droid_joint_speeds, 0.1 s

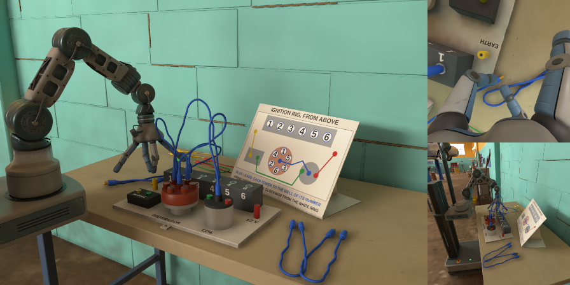R joints -65 74 28 108 16 46 -90, 481 23 53, -8 -18 -98, 34 92 -19, 14, tips 0 -17 157, 123 0 138, 0 16 157, -123 0 139. Torso joints 575. Base. Camera -398 -1075 529, 71 65 -27, 67 -74 -2

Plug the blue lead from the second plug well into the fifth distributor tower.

[0.12, -0.27, 0.23, -0.28, 0.26, 0.08, 0.12, 0.84, 0.000, 0.000, 0.000, 0.000, 0.000, 0.000, 0.000, 0.000, 0.000, 0.000, 0.000, 0.000, 0.000, 0.000, 0.000, 0.00]
